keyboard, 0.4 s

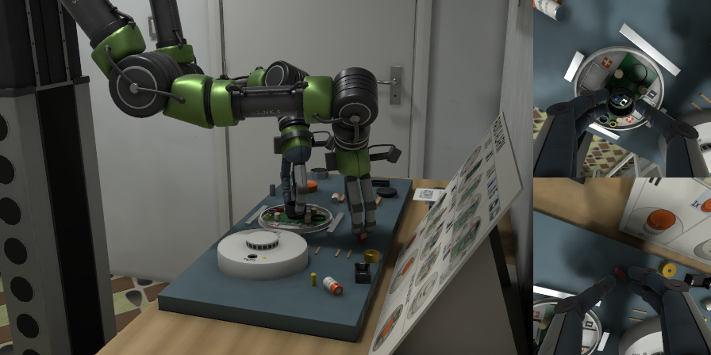R 155 368 952, 11 99 -11, 9 -12 -99, 17, tips 0 -18 146, 12 17 146, -12 16 147. L 49 364 1060, 0 100 -1, 17 -1 -99, 34, tips 0 25 145, 12 -25 146, -12 -26 147. Base. Camera 431, -1 28 96, 100 3 0

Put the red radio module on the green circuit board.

R> a1 f10 w1 e2 L> f4 w1 j1 x15
